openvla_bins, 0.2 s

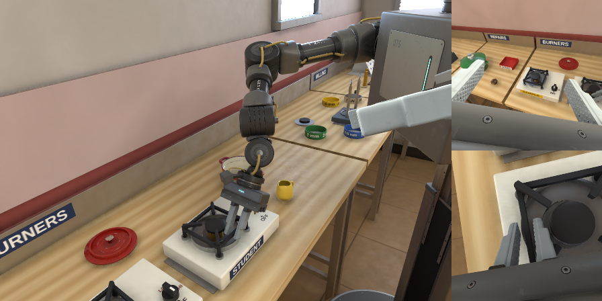R 19 204 766, -30 95 3, -80 -27 54, 20. L 130 -30 280, -91 23 34, 32 -11 94, 110. Camera 1464, -6 -89 -45

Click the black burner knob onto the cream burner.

128 117 123 128 129 128 45 128 128 128 128 128 128 255
